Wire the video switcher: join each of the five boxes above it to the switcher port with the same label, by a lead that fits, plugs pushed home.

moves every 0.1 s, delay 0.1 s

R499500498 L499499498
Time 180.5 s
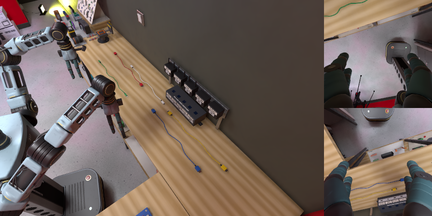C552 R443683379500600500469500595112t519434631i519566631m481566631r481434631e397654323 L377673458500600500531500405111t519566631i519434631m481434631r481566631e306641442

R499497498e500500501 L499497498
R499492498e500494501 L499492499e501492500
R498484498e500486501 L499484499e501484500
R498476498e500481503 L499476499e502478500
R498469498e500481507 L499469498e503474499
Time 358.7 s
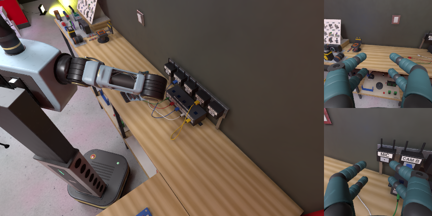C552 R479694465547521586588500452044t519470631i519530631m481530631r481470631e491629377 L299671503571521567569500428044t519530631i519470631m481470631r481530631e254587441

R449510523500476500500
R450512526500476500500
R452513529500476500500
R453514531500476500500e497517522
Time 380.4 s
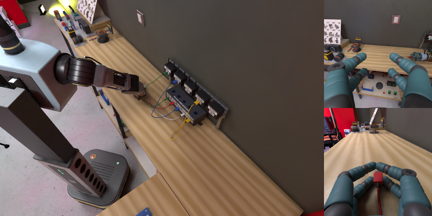C552 R438744512457521588590500544000t519489627i519505625m481516630r481484630e458668421 L299671503571521567569500428044t519530631i519470631m481470631r481530631e254587441

Rt500511495i500486491m500472486r500528485
Rt500530481i500461468m500454464r500546463
Rt500534474i500457456m500449450r500550449
Rt500519488i500473478m500451453r500549452
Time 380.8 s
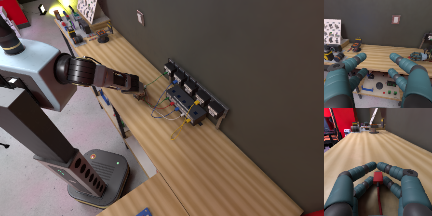C552 R438744512457521588590500544000t519493625i519502622m481515630r481485630e458668421 L299671503571521567569500428044t519530631i519470631m481470631r481530631e254587441

Rt500485506i500508506
Rt500478507i500525509
Rt500480505
Ri500522506
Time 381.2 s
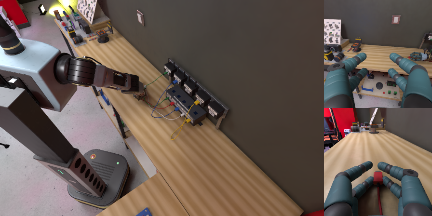C552 R438744512457521588590500544027t519475631i519518629m481515630r481485630e458668421 L299671503571521567569500428044t519530631i519470631m481470631r481530631e254587441

hold
Ri500505501
hold
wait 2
R501491498
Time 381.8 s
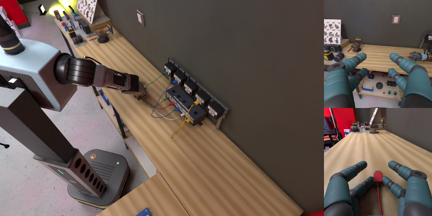C552 R438744512457521588590500544041t519471631i519528631m481515630r481485630e458668421 L299671503571521567569500428044t519530631i519470631m481470631r481530631e254587441

R503481495500502500500
R509470489501507500500
R515464480501511500500e545477466
R522459471501515500500
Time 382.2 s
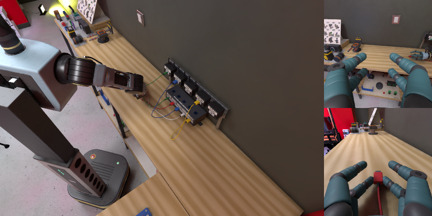C552 R439739511460522589591500541041t519471631i519528631m481515630r481485630e466665417 L299671503571521567569500428044t519530631i519470631m481470631r481530631e254587441

R526457464500518500500
R530457461501519500500
R532459459501520500500
R535463458501520500500
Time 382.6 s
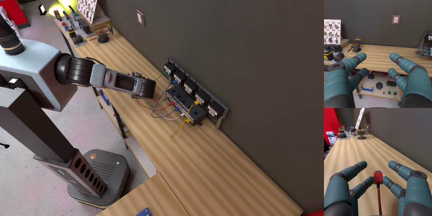C552 R448725500479522595598500522041t519471631i519528631m481515630r481485630e481656401 L299671503571521567569500428044t519530631i519470631m481470631r481530631e254587440

R537467457501520500500
R539472456501520500500
R541476455501521500500
R543481454501521500500
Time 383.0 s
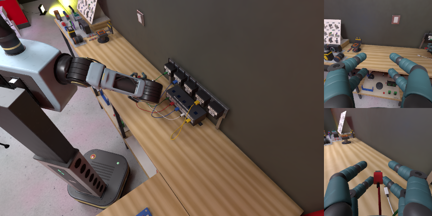C552 R462712484504522598600500496041t519471631i519528631m481515630r481485630e489643384 L299671503571521567569500428044t519530631i519470631m481470631r481530631e254587441

R545485454501521500500
R546487454501522500500
R546488453501522500500
R546488453501522499500
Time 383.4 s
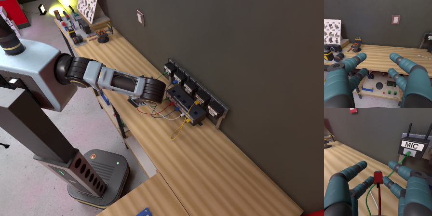C552 R478706469528521594596500472041t519471631i519528631m481515630r481485630e491634377 L299671503571521567569500428044t519530631i519470631m481470631r481530631e254587441

R546489454501521499500
R547490455501521499500
R549491456501522499500
R551494459500522499500
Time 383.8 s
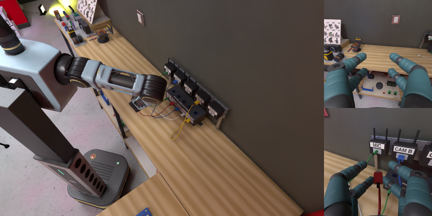C552 R492703455547521586588500452041t519471631i519528631m481515630r481485630e491627374 L299671503571521567569500428044t519530631i519470631m481470631r481530631e254587441

R553497463500522500500
R555501471500521500500
R556504480501520499500
R551505493501517499500
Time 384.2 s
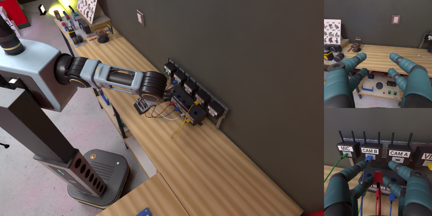C552 R513702442568521570572500430041t519471631i519528631m481515630r481485630e491622373 L299671503571521567569500428044t519530631i519470631m481470631r481530631e254587441

R544506502501515500500
R534504509500510500500
R525503510
R515501507
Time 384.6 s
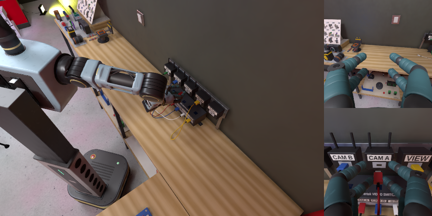C552 R528704443578521559560500420041t519471631i519528631m481515630r481485630e491626374 L299671503571521567569500428044t519530631i519470631m481470631r481530631e254587441

hold
hold
hold
hold
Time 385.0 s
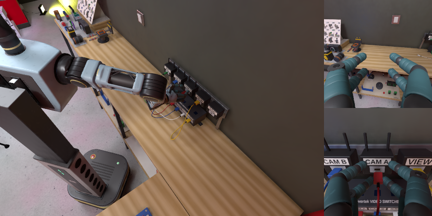C552 R530704444579521558559500420041t519471631i519528631m481515630r481485630e491626375 L299671503571521567569500428044t519530631i519470631m481470631r481530631e254587441

hold
hold
R500500501500501500500
R501500503
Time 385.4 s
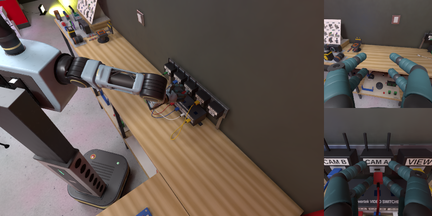C552 R530704445579521558559500419041t519471631i519528631m481515630r481485630e491627375 L299671503571521567569500428044t519530631i519470631m481470631r481530631e254587441

R502499504
R503499504
R504499503
R505500502
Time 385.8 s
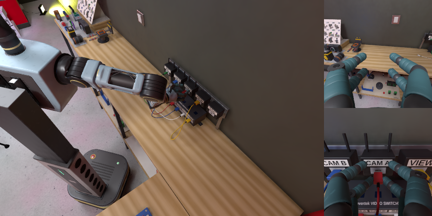C552 R531704446579521557559500419041t519471631i519528631m481515630r481485630e491627375 L299671503571521567569500428044t519530631i519470631m481470631r481530631e254587441

R506500503
R507500504
R508500505
R509500505
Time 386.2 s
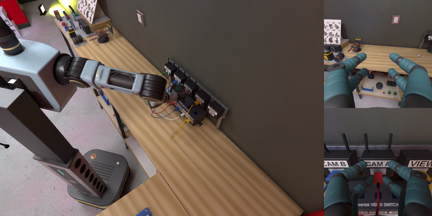C552 R532704446579521557559500419041t519471631i519528631m481515630r481486630e491628375 L298671503571521567569500428044t519530631i519470631m481470631r481530631e254587441

R510501506
R511501507
R512501508
R512501508
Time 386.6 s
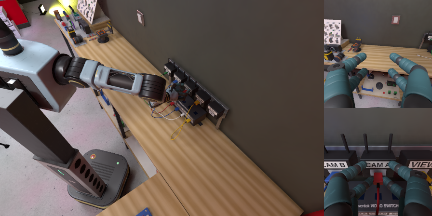C552 R533704447579522557559500419041t519471631i519528631m481515630r481486630e491628376 L298671502571520567569500428044t519530631i519470631m481470631r481530631e254587441

R510501506
hold
hold
hold
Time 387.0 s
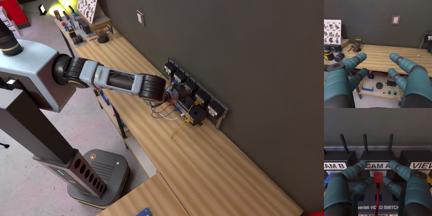C552 R533704447579522557559500419041t519471631i519528631m481515630r481486630e491628376 L298671502571520568569500428044t519530631i519470631m481470631r481530631e254587441

hold
R507501504m500464477r500536476
R504500502m500493498r500507498
R502500500t500498500i500502500m500502500r500498500
R498499498t500496500i500504500m500504500r500497500
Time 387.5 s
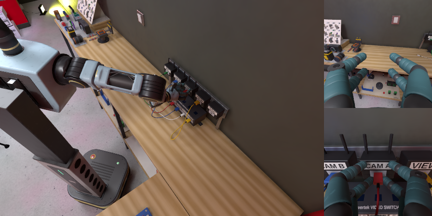C552 R533704447579522557559500419041t519471631i519528631m481517630r481484630e491628376 L299671503571521568569500428044t519530631i519470631m481470631r481530631e254587440

R490493493t500498500i500502500r500497500
R480486486
R469476481500496500500t500502500
R459472481500490500500m500506500r500494500
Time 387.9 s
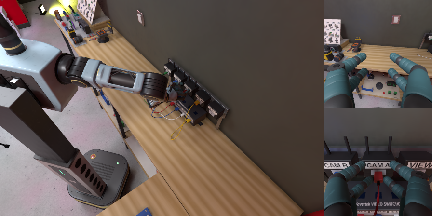C552 R528700444579521558559500420045t519469631i519530631m481519630r481481630e492623373 L299671503571521567569500428044t519530631i519470631m481470631r481530631e254587441

R449476490501484500500t500501500m500509501r500490501
R442485499501480500500m500509501e497485491
R438492508501478500500r500494501
R436497513501477500500
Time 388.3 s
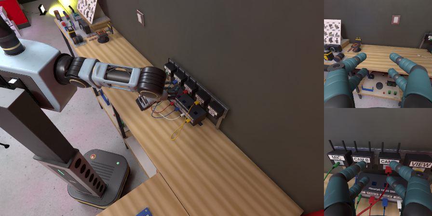C552 R509694443565521573575500433044t519470631i519530631m481528631r481472631e491615370 L299671503571521567569500428044t519530631i519470631m481470631r481530631e254587441

R436499517500476500500m500502500r500498500
R437501521500476500500
R439501527501476500500
R441502531501476500500
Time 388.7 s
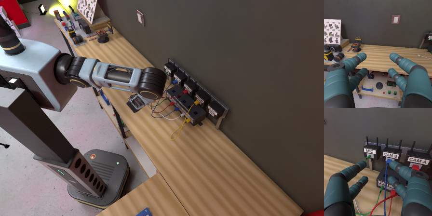C552 R487694450543521588590500456044t519470631i519530631m481530631r481470631e491618371 L299671503571521567569500428044t519530631i519470631m481470631r481530631e254587441

R444502535501476500500
R447503538500476500500
R448503541500476500500
R448503542500476500500
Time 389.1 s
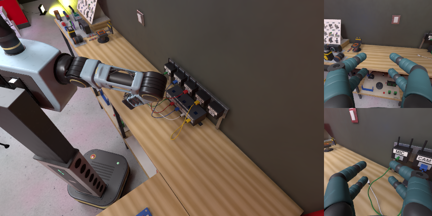C552 R468695463518521596598500482044t519470631i519530631m481530631r481470631e491625374 L299671503571521567569500428044t519530631i519470631m481470631r481530631e254587441

R448502542500476500500
R449502542500476500500
R449503542500476500500
R449503542500475500500
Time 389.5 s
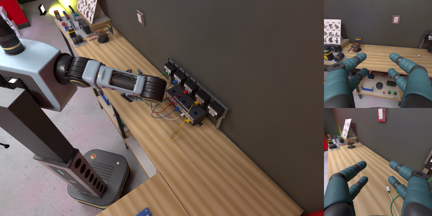C552 R449696477491521597600500509044t519470631i519530631m481530631r481470631e491634379 L299671503571521567569500428044t519530631i519470631m481470631r481530631e254587441

R449502542500476500500
R451502541500477500500e493527532
R455502538500479500500
R460502533500481500500
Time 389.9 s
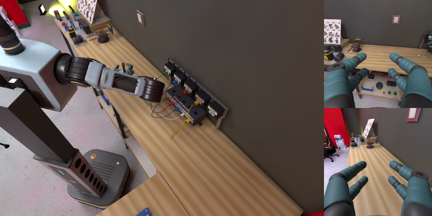C552 R434697490468520593595500532044t519470631i519530631m481530631r481470631e489642386 L299671503571521568569500428044t519530631i519470631m481470631r481530631e254587441

R467502527499486500500
R474501521499491500500
R483500512
hold
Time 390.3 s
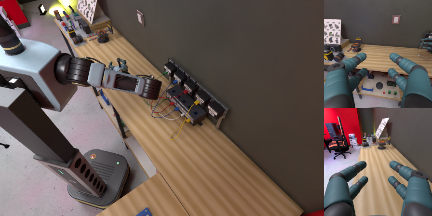C552 R421698500454521586588500547044t519470631i519530631m481530631r481470631e485650397 L299671503571521567569500428044t519530631i519470631m481470631r481530631e254587440

hold
R500500499
hold
hold
B501501496
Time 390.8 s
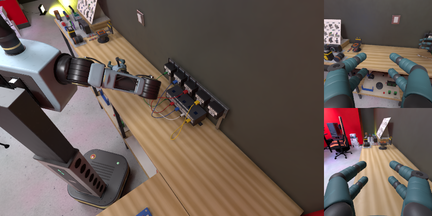C552 R421698500454521586588500547044t519470631i519530631m481530631r481470631e485650397 L299671503571521567569500428044t519530631i519470631m481470631r481530631e254587441

B503502484
B506505467
B509507451
B512509440
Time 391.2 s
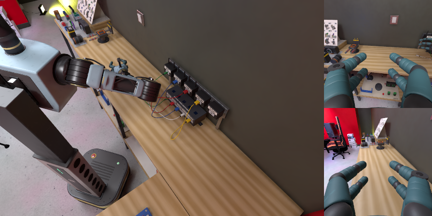C552 R428698497460521589591500541044t519470631i519530631m481530631r481470631e484650389 L306671509575521563564500423044t519530631i519470631m481470631r481530631e258587453

B513509435
B513509435
B511508441
B509507452
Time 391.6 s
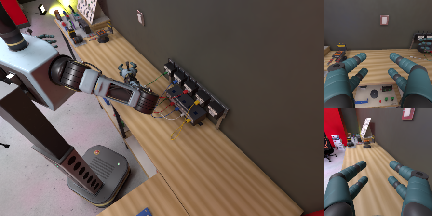C552 R446698490478521595597500523044t519470631i519530631m481530631r481470631e481650372 L329671525586521547548500412044t519530631i519470631m481470631r481530631e271587478

B506505467
B503503484
hold
hold
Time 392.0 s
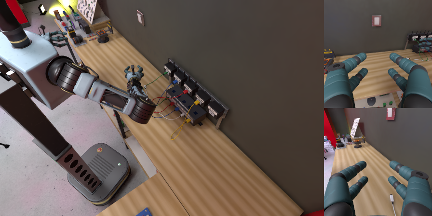C552 R453698485486521597599500515044t519470631i519530631m481530631r481470631e479650366 L339671529589521539540500409044t519530631i519470631m481470631r481530631e276587485

R500499499
hold
hold
R503512501
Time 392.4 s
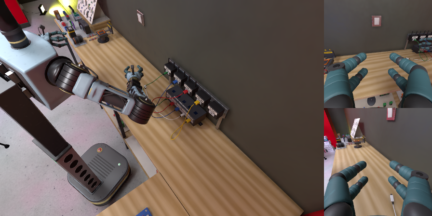C552 R453698485486521597599500515044t519470631i519530631m481530631r481470631e479650367 L339671529589521540541500409044t519530631i519470631m481470631r481530631e276587485

R507525502
R512540504
R517549507
R520555510
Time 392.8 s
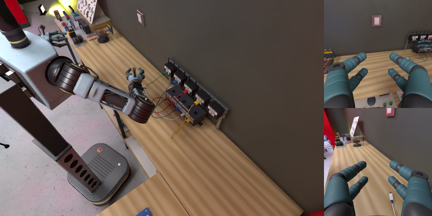C552 R456707486486521597599500515044t519470631i519530631m481530631r481470631e477654372 L339671529589521540541500409044t519530631i519470631m481470631r481530631e276587485

R522556513
R522552513
R520546512
R517537510
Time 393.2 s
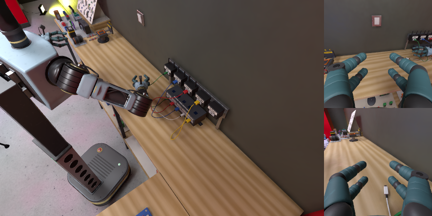C552 R463726491485520597599500515044t519470631i519530631m481530631r481470631e472661386 L339671529589521540541500409044t519530631i519470631m481470631r481530631e276587485

R513529508
R509518505
hold
hold
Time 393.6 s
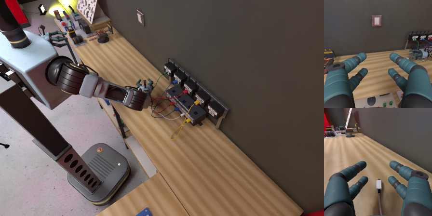C552 R467736494485520597599500515044t519470631i519530631m481530631r481470631e467665394 L339671529589521540541500409044t519530631i519470631m481470631r481530631e276587485

hold
hold
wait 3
R500499498
hold
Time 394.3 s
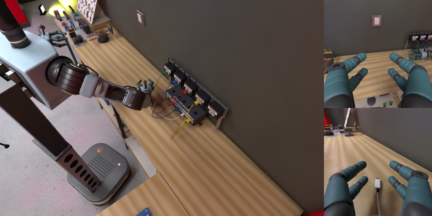C552 R468736494486521597599500515044t519470631i519530631m481530631r481470631e467665394 L339671529589521540541500409044t519530631i519470631m481470631r481530631e276587485

hold
hold
R500509501t500505500i500495500m500495500r500505500
R500518503
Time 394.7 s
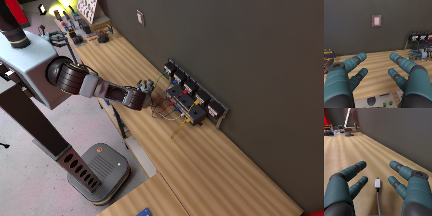C552 R468736494486521597599500515044t519470631i519530631m481530631r481470631e468665393 L339671529589521540541500409044t519530631i519470631m481470631r481530631e276587485

R499522503t500505500i500495500m500495500r500505500
R499519501t500505500i500495500m500495500r500505500
R499511499500501500500t500501500i500499500m500499500r500502500
Rt500512496i500482494m500482494r500518494
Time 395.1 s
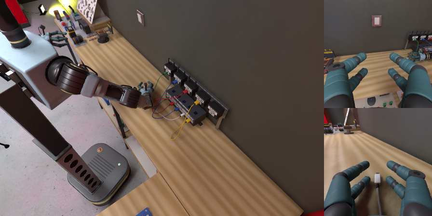C552 R467743495485521597599500515031t519477631i519524631m481524631r481477631e459670400 L339671529589521540541500409044t519530631i519470631m481470631r481530631e276587485

R500501498t500502500i500497500m500498500r500502500
Rt500511497i500483495m500484495r500516495
Rt500496501i500506502m500506502r500494502
Rt500496501
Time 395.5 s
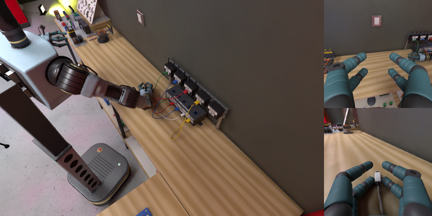C552 R467744495486521597599500514011t519485629i519512628m481514629r481486629e459670400 L339671529589521540541500409044t519530631i519470631m481470631r481530631e276587485

Rm500509503r500491503
Rt500499501i500502501m500504502r500497501
R501500499500498500500t500510501i500491501m500492501r500504501
R501500500500496500500m500490500r500505500
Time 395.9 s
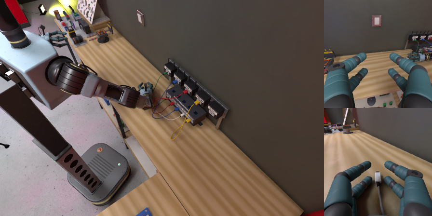C552 R467744495486521597599500515020t519482631i519519631m481520632r481480631e459670400 L339671529589521540541500409044t519530631i519470631m481470631r481530631e276587485

R501500500500496500500t500505500i500495500m500494499r500505500
Rt500503500i500496500m500495500r500506500
Rm500497500r500506500
Rt500504498i500494498m500494498r500505498
